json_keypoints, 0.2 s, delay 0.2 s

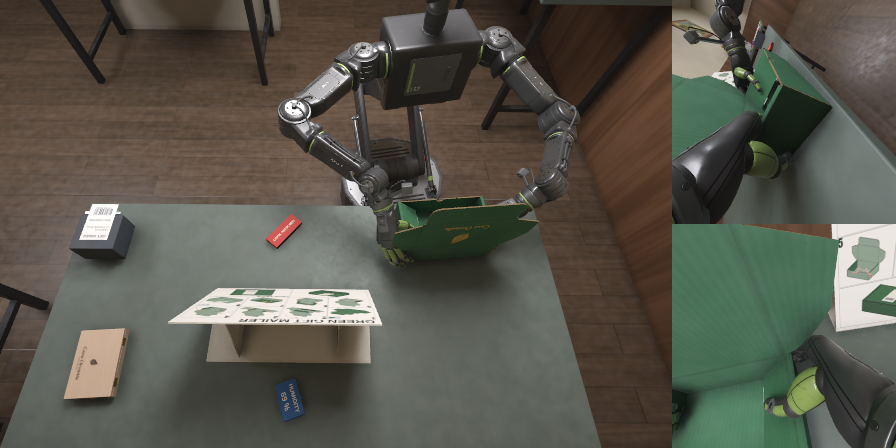R 624 -192 828, 24 68 -69, 87 -46 -15, 61, tips 18 8 125, 20 83 125, 4 84 125, -13 104 122, -28 79 109. L 613 43 798, 38 -18 -91, 16 98 -13, 6, tips 15 -43 122, 21 -65 125, 4 -64 125, -12 -65 121, -26 -67 109. Base. Camera 991 -486 1763, -45 9 -89, 18 98 1
{"right": {"points": [594.6, -273.9, 910.6, 588.3, -173.3, 834.0, 658.8, -210.5, 821.8], "thumb": [17.9, 7.8, 124.7], "index": [20.4, 82.8, 125.2], "middle": [4.5, 84.0, 125.3], "ring": [-12.7, 104.0, 121.7], "little": [-27.6, 78.6, 109.2]}, "left": {"points": [566.8, 65.2, 907.0, 614.6, 56.2, 796.5, 610.5, 30.6, 799.9], "thumb": [15.3, -43.2, 122.5], "index": [20.6, -64.6, 124.7], "middle": [3.6, -64.1, 125.3], "ring": [-12.4, -64.7, 121.0], "little": [-26.4, -66.6, 108.8]}, "base": [0.0, 0.0, 0.000]}

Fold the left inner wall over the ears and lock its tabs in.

{"right": {"points": [585.0, -303.7, 928.4, 577.5, -190.3, 874.1, 639.3, -225.3, 846.1], "thumb": [14.9, 10.3, 124.7], "index": [20.6, 82.5, 125.2], "middle": [4.0, 80.8, 125.0], "ring": [-12.3, 103.5, 122.1], "little": [-27.5, 78.8, 109.0]}, "left": {"points": [566.8, 65.4, 903.1, 613.6, 54.0, 792.8, 610.4, 34.4, 795.3], "thumb": [16.9, -48.1, 120.6], "index": [20.6, -62.4, 123.8], "middle": [3.8, -62.0, 124.7], "ring": [-12.3, -63.6, 120.8], "little": [-27.5, -67.5, 108.8]}}
